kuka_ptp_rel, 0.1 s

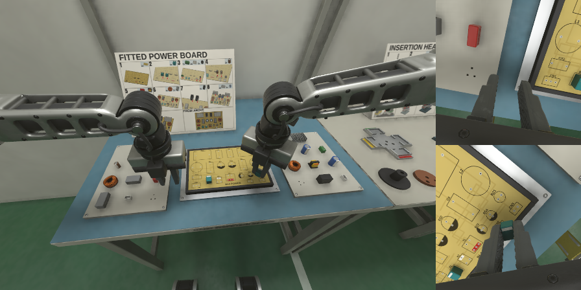R joints 105 38 -113 119 -86 73 -66, 366 -128 72, 0 0 -100, -60 -80 0, 14. L joints 89 40 -95 122 -94 85 -95, 351 116 67, 0 0 -100, 6 -100 1, 26. Torso joints 405. Base. Head -2 46. Camera 121 -3 429, 70 -3 -72, -4 -100 0

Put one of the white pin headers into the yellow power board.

R: PTP_REL {A1 -0.85, A2 -4.42, A3 1.26, A4 -2.50, A5 0.53, A6 0.51, A7 -5.34}
R: GRIP(0.0)
L: PTP_REL {A1 -0.09, A2 4.96, A3 -0.50, A4 1.87, A5 -0.53, A6 -0.37, A7 -3.04}
